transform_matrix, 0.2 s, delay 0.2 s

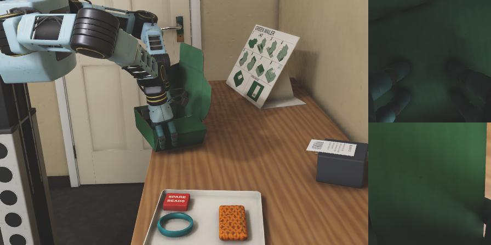R 416 -107 33, 12 12 -99, 31 -95 -8, 23, tips 19 -16 124, 19 24 128, -19 22 127, -19 -13 126. L 394 48 18, 1 -1 -100, 8 -100 1, 40, tips 19 27 131, 19 -29 131, -19 -30 131, -19 32 132. Base. Camera 530 -1318 534, -4 94 -34, 100 3 -5
right matrix: 0.944 0.308 0.121 0.416 0.294 -0.948 0.119 -0.107 0.152 -0.077 -0.985 0.033; gripper: 0.023; thumb: 0.019 -0.016 0.124; index: 0.019 0.024 0.128; middle: -0.019 0.022 0.127; ring: -0.019 -0.013 0.126
left matrix: 0.997 0.083 0.005 0.394 0.083 -0.997 -0.006 0.048 0.005 0.007 -1.000 0.018; gripper: 0.040; thumb: 0.019 0.027 0.131; index: 0.019 -0.029 0.131; middle: -0.019 -0.030 0.131; ring: -0.019 0.032 0.132
base: 0.000 0.000 0.000

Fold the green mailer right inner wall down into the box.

right matrix: 0.951 0.291 0.107 0.416 0.278 -0.953 0.123 -0.108 0.138 -0.087 -0.987 0.021; gripper: 0.008; thumb: 0.019 -0.005 0.122; index: 0.019 -0.013 0.110; middle: -0.019 -0.011 0.112; ring: -0.019 0.012 0.113
left matrix: 0.996 0.085 -0.001 0.393 0.085 -0.996 -0.002 0.052 -0.001 0.002 -1.000 0.006; gripper: 0.052; thumb: 0.018 0.031 0.132; index: 0.019 -0.037 0.132; middle: -0.019 -0.037 0.133; ring: -0.019 0.025 0.131
